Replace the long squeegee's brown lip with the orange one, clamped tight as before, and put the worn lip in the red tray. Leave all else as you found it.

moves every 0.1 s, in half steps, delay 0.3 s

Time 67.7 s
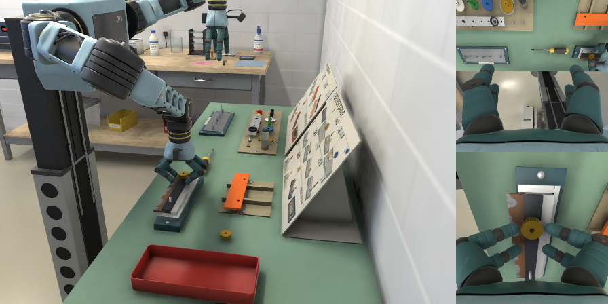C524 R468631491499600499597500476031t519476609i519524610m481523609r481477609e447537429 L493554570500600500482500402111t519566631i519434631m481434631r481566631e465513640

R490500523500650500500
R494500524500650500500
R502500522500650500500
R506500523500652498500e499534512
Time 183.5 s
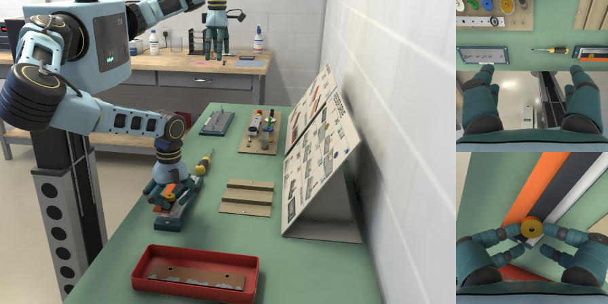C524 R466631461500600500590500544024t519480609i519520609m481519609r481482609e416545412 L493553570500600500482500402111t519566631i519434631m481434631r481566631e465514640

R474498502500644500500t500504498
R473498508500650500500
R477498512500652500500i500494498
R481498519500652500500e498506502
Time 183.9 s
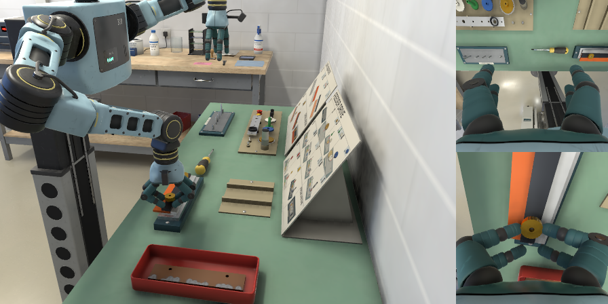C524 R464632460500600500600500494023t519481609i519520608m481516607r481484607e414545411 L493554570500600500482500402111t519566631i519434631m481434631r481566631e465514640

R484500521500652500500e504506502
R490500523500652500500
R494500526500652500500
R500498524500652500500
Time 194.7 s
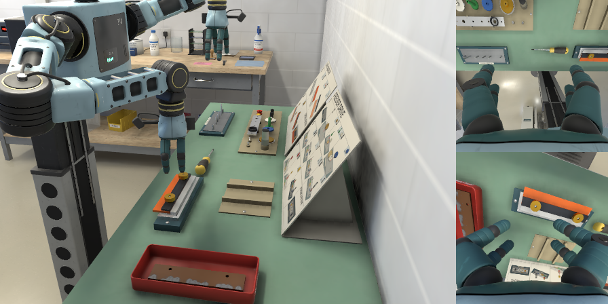C524 R469603464500600499489500599059t519462620i519538620m481538620r481462620e413548412 L493554570500600500482500402111t519566631i519434631m481434631r481566631e465514640

hold
hold
hold
hold
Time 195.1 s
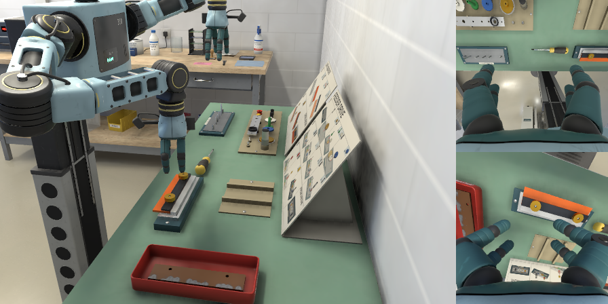C524 R469603464500600499489500599059t519462620i519538620m481538620r481462620e413548412 L493554570500600500482500402111t519566631i519434631m481434631r481566631e465514640

done
